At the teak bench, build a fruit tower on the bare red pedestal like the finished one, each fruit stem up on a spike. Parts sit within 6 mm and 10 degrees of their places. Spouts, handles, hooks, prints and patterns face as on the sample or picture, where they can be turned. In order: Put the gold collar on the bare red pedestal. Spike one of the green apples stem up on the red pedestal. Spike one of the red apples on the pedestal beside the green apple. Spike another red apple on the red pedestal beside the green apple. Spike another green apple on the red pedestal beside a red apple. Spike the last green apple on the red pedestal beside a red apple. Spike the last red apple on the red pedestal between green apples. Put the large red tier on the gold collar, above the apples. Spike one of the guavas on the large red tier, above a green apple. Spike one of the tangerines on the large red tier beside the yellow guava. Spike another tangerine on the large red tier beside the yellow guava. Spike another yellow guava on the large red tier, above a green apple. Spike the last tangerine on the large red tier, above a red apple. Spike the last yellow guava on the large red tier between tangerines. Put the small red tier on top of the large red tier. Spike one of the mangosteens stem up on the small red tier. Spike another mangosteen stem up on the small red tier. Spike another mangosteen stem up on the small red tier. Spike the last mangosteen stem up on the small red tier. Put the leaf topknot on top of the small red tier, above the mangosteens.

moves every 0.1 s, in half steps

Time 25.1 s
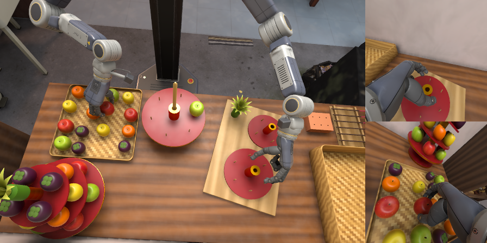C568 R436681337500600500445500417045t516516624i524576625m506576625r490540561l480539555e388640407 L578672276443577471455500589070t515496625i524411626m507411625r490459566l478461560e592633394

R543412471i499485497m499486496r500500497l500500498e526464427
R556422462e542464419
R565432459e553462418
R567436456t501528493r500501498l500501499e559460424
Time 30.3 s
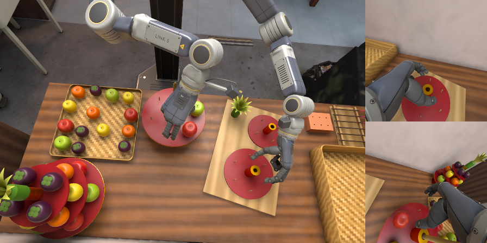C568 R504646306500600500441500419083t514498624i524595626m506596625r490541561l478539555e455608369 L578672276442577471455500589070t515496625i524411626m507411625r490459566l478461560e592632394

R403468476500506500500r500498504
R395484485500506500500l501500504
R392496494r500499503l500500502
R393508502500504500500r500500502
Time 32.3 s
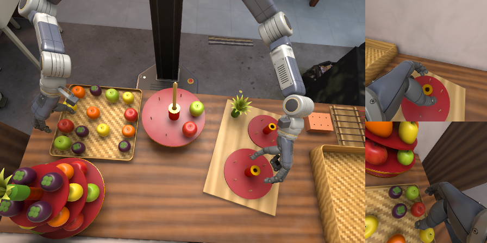C568 R397676320501600500426500433085t515497624i523596626m506597625r490540566l479539560e382634408 L578672276443577471455500589070t515496625i524411626m507411625r490459566l478461560e592632394

R469528510
R487516505499502501500
hold
hold
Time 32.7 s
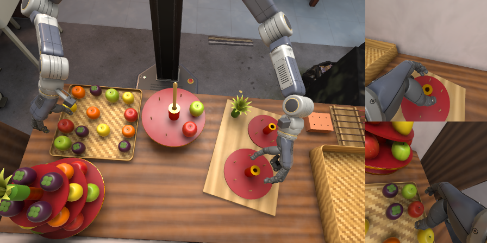C568 R395679321500600500425500434085t515497624i523596626m506597625r490540566l479539560e382636411 L578672276443577471455500589070t515496625i524411626m507411625r490459566l478461560e592632394

hold
hold
hold
R501498501
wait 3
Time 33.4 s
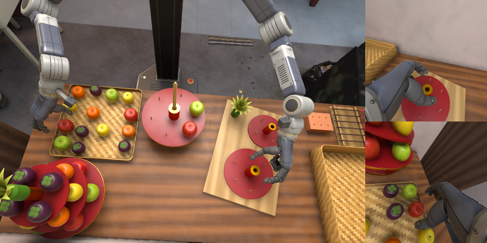C568 R395679321500600500425500434085t515497624i523596626m506597625r490540566l479539560e382636411 L578672276443577471455500589070t515496625i524411626m507411625r490459566l478461560e592632394

R500526503t500509500i500492500m500491500
R500552503t500512500i500489500m500487500
R499556501t500512500i500489500m500487500e510516504
R499544501t500512500i500489500m500488500
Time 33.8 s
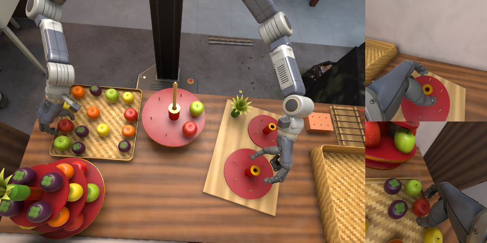C568 R395689321500600500425500434061t515509624i523585626m506584625r490540566l479539560e384639412 L578672276443577471455500589070t515496625i524411626m507411625r490459566l478461560e592632394

R500526503500500500500t500511500i500489500m500488500
Rt500511500i500489500m500488500
R500502503t500499500i500500499m500501500
Rt500510499i500498499m500497499r500500499l500500498
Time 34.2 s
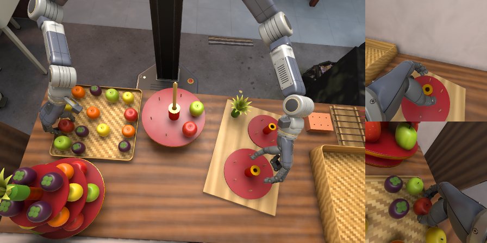C568 R395691321500600500425500434050t515513625i524578625m506578625r490540566l479539560e385640413 L578672276443577471455500589070t515496625i524411626m507411625r490459566l478461560e592632394

R499502501t501522496i499494498m500492497r500500497
R499496501t502527495i499489499m499488497l501500497
R500474503t502524495r500500497
R503448503500498500500t502527494i499485498m500484496r500500497l501501497
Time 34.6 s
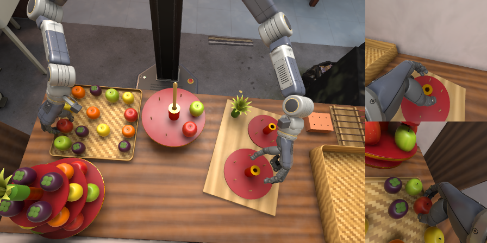C568 R395688321500600500425500433046t516517624i524578625m506578625r490540562l479539557e384640412 L577672276443577471455500589070t515496625i524411626m507411625r490459566l478461560e592633394

R519428509500490500500i499484497m500483496r500500497e483476492
R536422517500482500500m500484496r500500497l500500498e481474494
R562434527500478500500r500500497l500500498e490484496
R581452533500474500500e500494494
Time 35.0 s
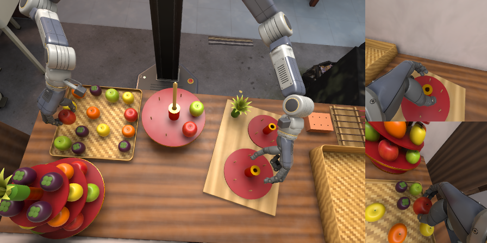C568 R406673325500600500435500424046t515516625i524576625m506576625r491540559l479540554e381636412 L578672276443577471455500589070t515496625i524411626m507411625r490459566l478461560e592633394

R591468537500472500500t502528493i498486498r500501498l500501498e504498490
R594476537500474500500e508500485
R595478535500474500500e513500480
R597480537501472499500r499501499l500501499e516500474
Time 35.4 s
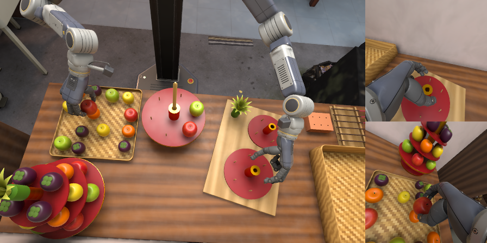C568 R427668332500600500452499412045t515516624i524577626m506576625r491541557l479541552e383636409 L578672276443577471455500589070t515496625i524411626m507411625r490459566l478461560e592632394

R597482537501472499500e520500469
R595482535500474500500e524500465
R595484535500474500500t501528493r500501499e528498461
R596484534501472499500e531496455
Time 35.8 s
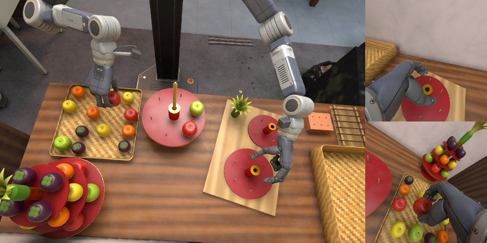C568 R448664340500600500472500404045t515516624i524577626m506576625r490542556l478542551e388635402 L578672276443577471455500589070t515496625i524411626m507411625r490459566l478461560e592632394

R596484531501472499500e539496452
R596484531500474500500e546494450
R596484528500474500500e550492448
R599484525500472500500e553490448
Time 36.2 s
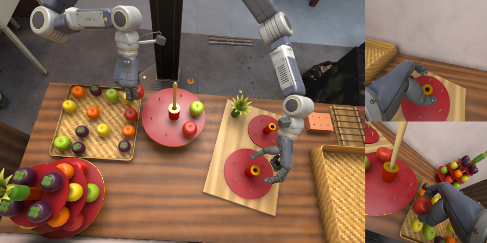C568 R470661346499600500492500400045t515516624i524576626m506576625r490542556l478542551e398634390 L578672276443577471455500589070t515496625i524411626m507411625r490459566l478461560e592632394

R599486522499472499500e560488452
R599486520500474497500e565486456
R600488515501474499500e569484457
R600490512500472500500e570484461
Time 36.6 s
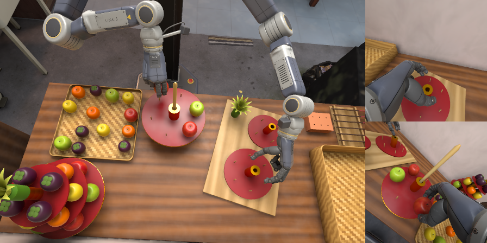C568 R493659349500600500513501401045t515516624i524576626m506576625r490542556l478542551e412631380 L578672276443577471455500589070t515496625i524411626m507411625r490459566l478461560e592632394

R592494509499474499500e565486470
R581500506499478499500e554488479
R554510503499484499500
R528516502500490497500
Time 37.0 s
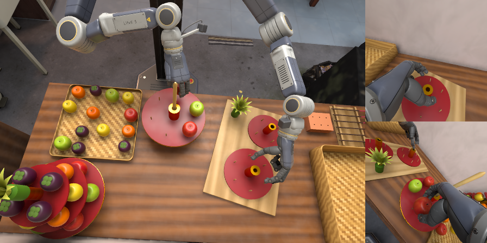C568 R509660349500600500528500404045t515516624i524576626m506576625r490542556l478542551e424628375 L578672276442577471455500589070t515496625i524411626m507411625r490459566l478461560e592632394

R510512501
hold
hold
hold
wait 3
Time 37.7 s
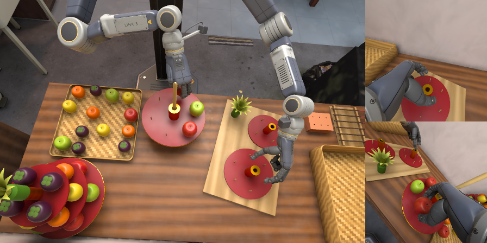C568 R510661349500600500529500404045t515516624i524576626m506576625r490542556l478542551e425629375 L578672276442577471455500589070t515496625i524411626m507411625r490459566l478461560e592633394

R494498503
hold
R497500503
Rt503528493r500501500
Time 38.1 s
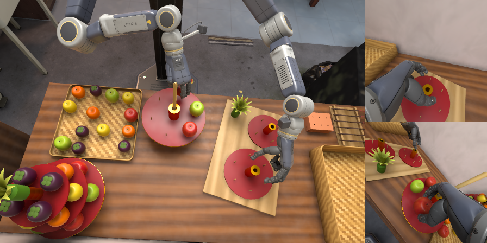C568 R509661349501600500529500404045t515516624i524576626m506576625r490542556l478542551e424629375 L578672276442577471455500589070t515496625i524411626m507411625r490459566l478461560e592633394

hold
R499502501
R500512503
R500522503
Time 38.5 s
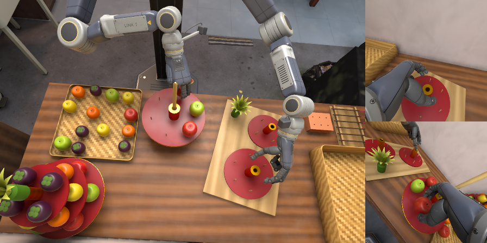C568 R509663349500600500529500404045t515516624i524577626m506576625r490543556l478542551e424630376 L578672276442577471455500589070t515496625i524411626m507411625r490459566l478461560e592633394

R500526503
R497530503
R496532502
R497538503e496510507
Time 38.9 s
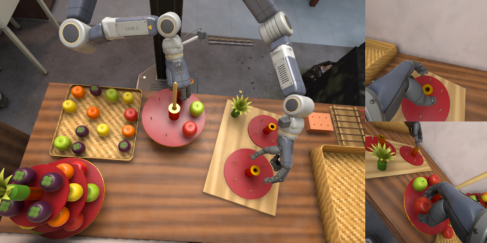C568 R510668349501600499529499404046t515516624i524576626m506576625r490543556l478542551e424633378 L578672277443577471455500589070t515496625i524411626m507411625r490459566l478461560e592632394

R499542501e497508506
R499534501501500501500
R497522503
hold
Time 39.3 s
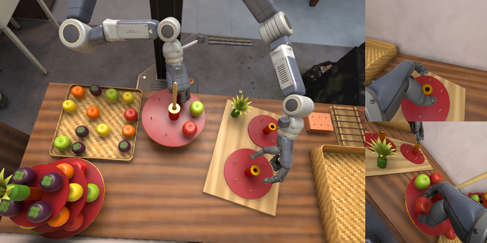C568 R509672349501600499529499404046t515515624i524576625m506576625r490543556l478542551e423633378 L577672277442577471455500589070t515496625i524411626m507411625r490459566l478461560e592632394

hold
R499508504t502522496i499490498m500490498
R497494503t501508499i500497499m500496499
R497468503t500499500i500501500m500501500
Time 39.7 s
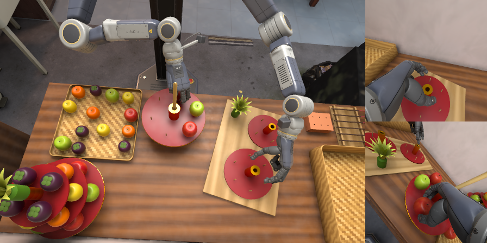C568 R509671349500600500529500404046t515515624i524576625m506576625r490543556l478542551e424633378 L578672276442577471455500589070t515496625i524411626m507411625r490459566l478461560e592633393

R496440504t500498500i500502500m500502500
R483422506t500496500i500504500m500504500e495466482
R464426510500498500500t500491500i500510500m500510500r500498503l500499501
R433452512t500484500i500517500m500517500r500497504l501497503
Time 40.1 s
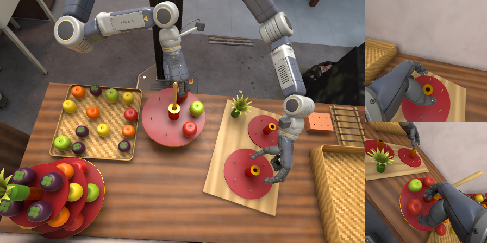C568 R506657350500600500529500404054t515511624i524581625m506580625r490542557l478542552e422628375 L578672276442577471455500589070t515496625i524411626m507411625r490459566l478461560e592632394

R407482510500498500500t500485500i500516500m500517500r500498506l501498505
R394502501l500499503e402512546
R389512491500498500500t500497500m501504500r500500503l500500502e398510558
R393516481r500500502l500500502e404512569
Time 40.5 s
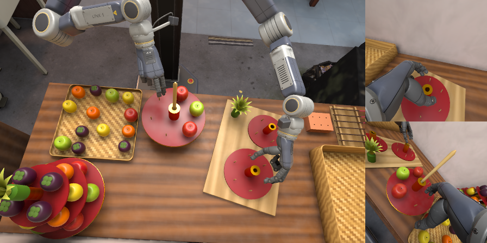C568 R484656350501600500530499405085t515496624i524596625m506596625r490540562l478539556e401630385 L577672276442577471455500589070t515496625i524411626m507411625r490459566l478461560e592633394

R395518472501498501500r500500502e416510575
R396520465r500500502e427506574
R398520458500498500500r500500502l500500502e438502571
R399520454e450498563
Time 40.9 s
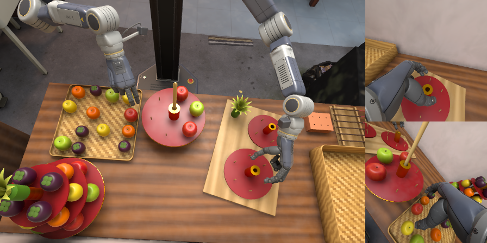C568 R461660342500600500532500405084t515497624i524596625m507596625r490540565l478539558e385632402 L578672276442577471455500589070t515496625i524411626m507411625r490459566l478461560e592633394

R401520451500498500500
R403520449
R404518448499498501500
R406520446499498501500e482488519
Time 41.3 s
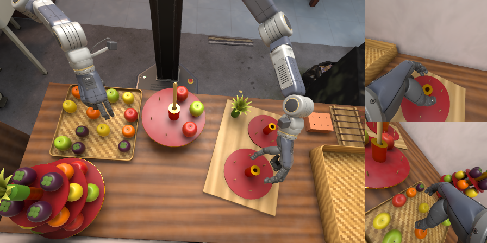C568 R440665331500600500533500406084t515497624i524596625m507596625r490540566l478539559e378631412 L578672276443577471455500589070t515496625i524411626m507411625r490459566l478461560e592632394

R407520445499498501500e486486509
R407520445500498500500e493490502
R408522443499498499500e498490493
R408524443497498500500
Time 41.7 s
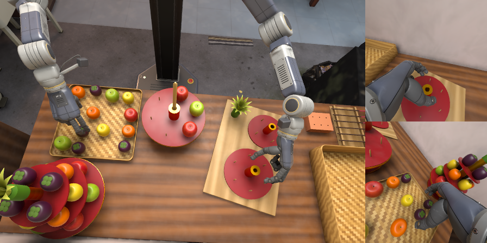C568 R419670318501600501535500406084t515497624i524596625m507596625r490540566l478539559e376628413 L578672276443577471455500589070t515496625i524411626m507411625r490459566l478461560e592632394

R411524443499498501500
R417528446
R426528451499498501500
R446526467
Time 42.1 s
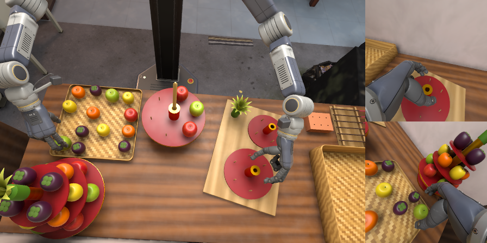C568 R400676306500600500536500407084t515497624i524596625m507596625r490540566l478539559e379627407 L577672276443577471455500589070t515496625i524411626m507411625r490459566l478461560e592632394

R468522482
R484514494
hold
hold
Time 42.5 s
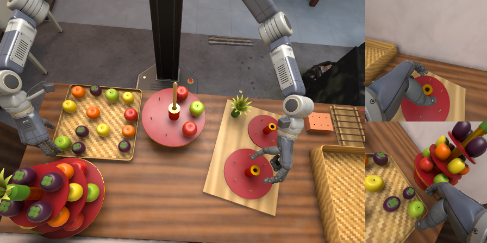C568 R396679303500600500537500407084t515497624i524596625m507596625r490540566l478539559e380627404 L577672276443577471455500589070t515496625i524411626m507411625r490459566l478461560e592632394

R500498503500500500500
hold
R500502503t500504500i500496500m500495500
R500526503t500512500i500488500m500487500e505506494
R500552500t500512500i500488500e512514492
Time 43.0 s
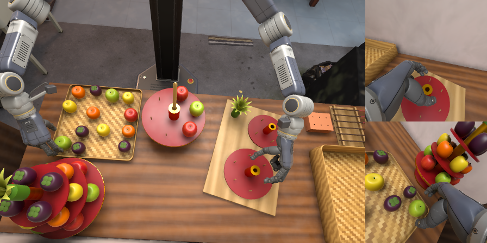C568 R396683303500600500537500407069t515504624i524589625m507588625r490540566l478539559e380628404 L577672276443577471455500589070t515496625i524411626m507411625r490459566l478461560e592633394

R500554500t500512500i500488500m500488500
R501544501t500511500i500488500m500488500
R500524503t500511500i500488500m500488500
R502510504t500510500i500493500m500493500
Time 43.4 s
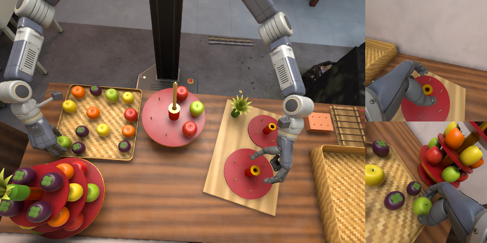C568 R396691303500600500537500407047t515514625i524576626m507576625r490540566l478539559e383632404 L578672276443577471455500589070t515496625i524411626m507411625r490459566l478461560e592633394

Rt501503500i500499500m500499500
Rt502514498i499494499m499495498r500500498l501500498
Rt502524495i498489498m499490497r500500497
R497498503t502527494i498487497m499488496l501501497
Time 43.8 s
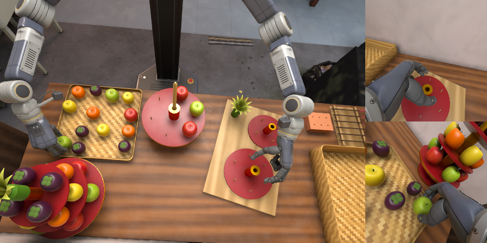C568 R396691303500600500537500407045t515516624i524577626m506576625r490540564l479539557e383632404 L578672276443577471455500589070t515496625i524411626m507411625r490459566l478461560e592633394

R499474504t502528493i499484496m500486496r500500497
R503446503500498500500i499483497m500485496r500500497l501500498
R517422502500492500500l500500498
R537414504500484500500i498484497m500486496r500500497l500500498e487464488
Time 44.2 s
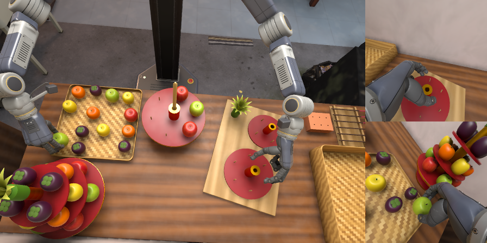C568 R398679303500600500541500409044t515516624i524575626m506574625r490540561l479540555e381628404 L577672276443577471455500589070t515496625i524411626m507411625r490459566l478461560e592633394

R565428506500480500500e494468483
R590450509500478500500r500501497l500501498e506482478
R604466508500478500500e513490474
R605474507500478500500e518492468
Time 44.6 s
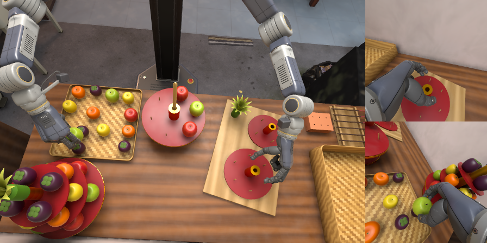C568 R418669304500600500555500417044t515516624i524575626m506574625r490541558l479541552e381624400 L577672276442577471455500589070t515496625i524411626m507411625r490459566l478461560e592632394

R605478509501476499500r499501498l500501498e524492465
R604478508500476500500e527490462
R604480508500478500500e531490460
R607482508500478497500r500502499e536492457
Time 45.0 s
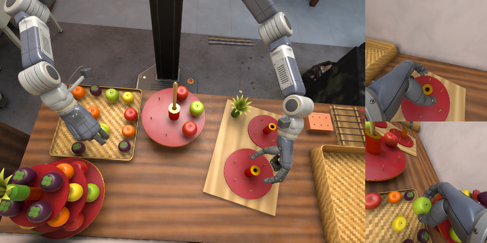C568 R439665305499600500567501426044t515516624i524575626m506574625r490542556l478542551e386622392 L578672276443577471455500589070t515496625i524411626m507411625r490459566l478461560e592633394

R607480508500476497500e542490457
R607482508500476500500e546488455
R604482508500478500500e550486454
R605484509499478499500e556490456
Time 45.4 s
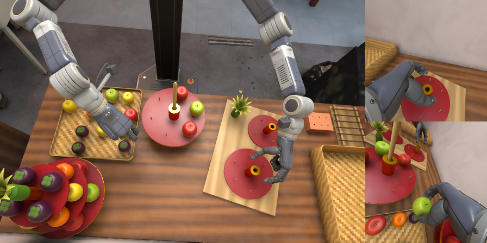C568 R465661306500600501581500441044t515516624i524575626m506574625r490543555l478542551e395619383 L578672276443577471455500589070t515496625i524411626m507411625r490459566l478461560e592633394

R607484508499478499500e560484458
R604488508500478500500
R598492508500478500500
R588496507499480499500
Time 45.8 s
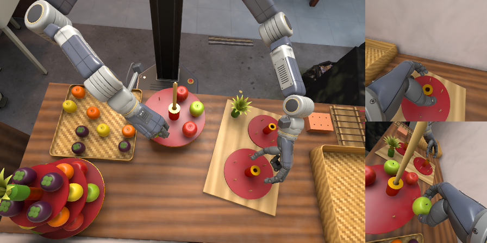C568 R488659307500600500590500456044t515516624i524575626m506574625r490543555l478542551e410616374 L578672276443577471455500589070t515496625i524411626m507411625r490459566l478461560e592633394

R561506507499488499500
R533512506499492499500
R513510504
hold
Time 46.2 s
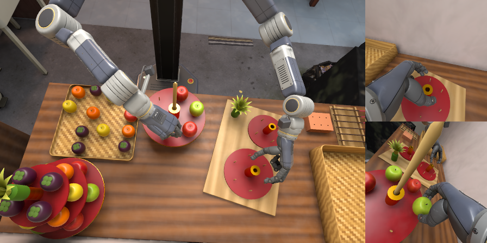C568 R496661308500600500592500461044t515516624i524575626m506574625r490543555l478542551e417617371 L578672276442577471455500589070t515496625i524411626m507411625r490459566l478461560e592633394

hold
hold
R497506500
R496516499
R497524500
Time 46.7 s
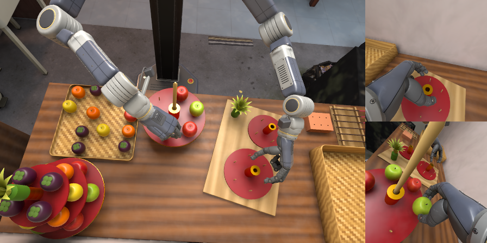C568 R495663307500600500592500460044t515516624i524575626m506574625r490543555l478542551e417618372 L578672276442577471455500589070t515496625i524411626m507411625r490459566l478461560e592633394

R499528501
R497532503e507510501
R497536503e507508501
R497546503i498486497m500488497
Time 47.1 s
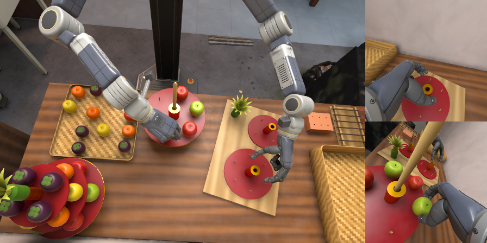C568 R496667307501600499592499460044t514515624i524575625m506574624r490543555l478542551e418619372 L578671277443577471455500589070t515496625i524411626m507411625r490459566l478461560e592632394

R497548503
R497536503
hold
R496520504
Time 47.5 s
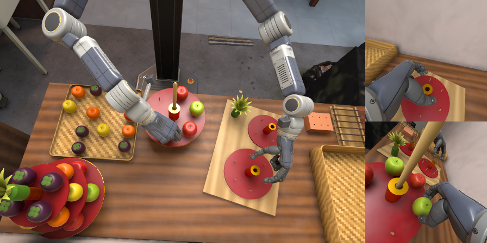C568 R496671307501600499592499460045t514514624i524574625m507573624r490543555l478542551e419621373 L578672277442577471455500589070t515496625i524411626m507411625r490459566l478461560e592632393

hold
R496518504t502522496i499489498m499491497
R497508503t501508499i500496499m500497499
R497494503t500499500i500501500m500501500
R497470503501500501500t500498500i500502500m501502500
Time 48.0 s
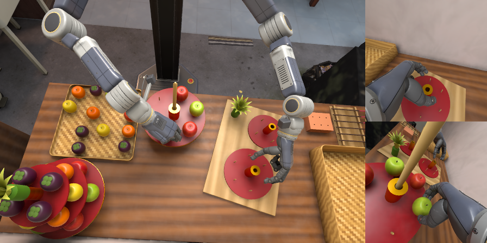C568 R496671307500600500592500461047t514513624i524575625m506574624r490543555l478542551e419621372 L578672276442577471455500589070t515496625i524411626m507411625r490459566l478461560e592632394

R493446505500502500500t500497500i500503500m500503500
R484432512500508500500t500496500i500504500m500504500
R471434520500514500500t500490500i500512500m500513500r500498504l500499504e460472502
R449458532500520500500t501485500i500519500m500519500l500499503e437486518
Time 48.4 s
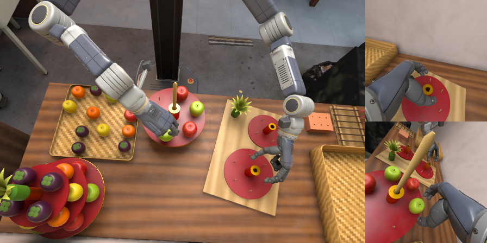C568 R491657310500600500589500453063t514506624i524584625m507583625r490542557l478541552e413615372 L578672277442577471455500589070t515496625i524411626m507411625r490459566l478461560e592633394

R428486543500526500500t501488500m500517500r500498507l501498506e421506536
R416508548500528500500m500509500l500500503e417518549
R412518552501530499500r500500502l500500503e420524557
R415522555501530499500r500500502l500500502e427526566
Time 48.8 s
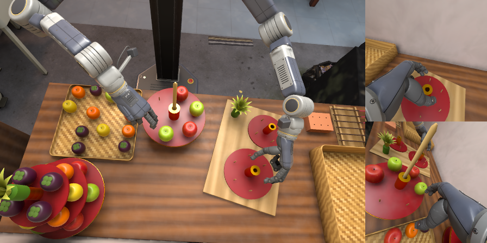C568 R473659320501600500576499435085t515496624i524597625m507596625r490541563l478540557e394619383 L578672276442577471455500589070t515496625i524411626m507411625r490459566l478461560e592633394

R416526556501528501500r500500502
R418526558501528501500
R419528559501530501500r500500502l500500501
R422528562500530500500e456528587
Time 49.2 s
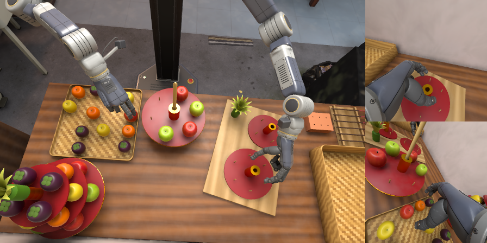C568 R455665333500600500559500419085t515496624i524597625m507596625r490541565l478540558e381626401 L578672276442577471455500589070t515496625i524411626m507411625r490459566l478461560e592632394

R427530566500530500500r500499501e462528592
R431530572501530501500l501499501e470530598
R437532575501528501500
R447534570501526501500
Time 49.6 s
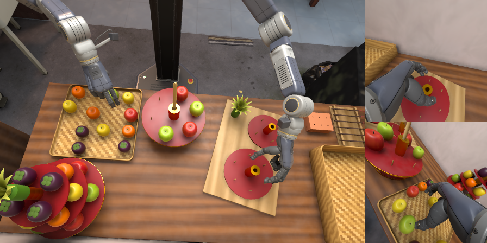C568 R441672349500600499540499408085t515496624i524597625m507596625r490540566l479539560e375633424 L577672276442577471455500589070t515496625i524411626m507411625r490459566l478461560e592633394

R459536563501524501500
R474534544501518501500
R487528523500510500500
R496516510
